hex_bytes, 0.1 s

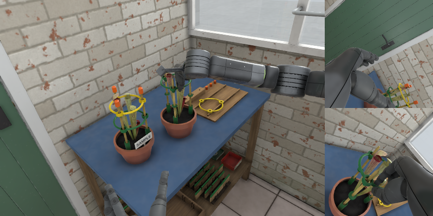R 29 409 734, -9 95 29, -15 -30 94, 0, tips 16 38 124, 17 55 125, 7 46 63, -10 43 56, -22 42 51. L -86 375 279, -18 -8 98, 98 -10 17, 96, tips 15 12 123, 21 -106 124, 4 -106 125, -13 -107 122, -28 -104 102. Base. Camera 679, -5 56 82, 100 9 0

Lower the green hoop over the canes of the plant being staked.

7F97FB80F81680682FFFF800800800800800800800800800800800800800800800800800800800800800000800800800800800800800800800800800800800800800800800800
